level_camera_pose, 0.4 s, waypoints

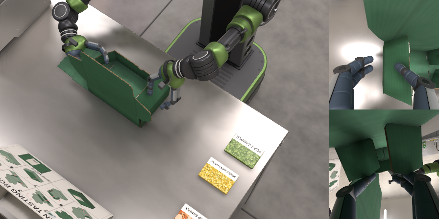R -236 1672 900, 79 11 -61, 62 -13 78, 35, tips 0 -27 146, 12 25 146, -12 25 147. L -32 1617 747, -41 86 -31, -75 -12 66, 47, tips 0 32 145, 12 -32 147, -12 -32 147. Base. Camera 1752, -1 92 40, 100 1 0
R441918475579511439562487578035t500500500i500500500m500500500 L492904437459586469425488566047t500500500i500500500m500500500 B500500500

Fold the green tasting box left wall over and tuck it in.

R442921475579511439561486578042t500493501i500501500 L487922443462578451421500561049t500502501
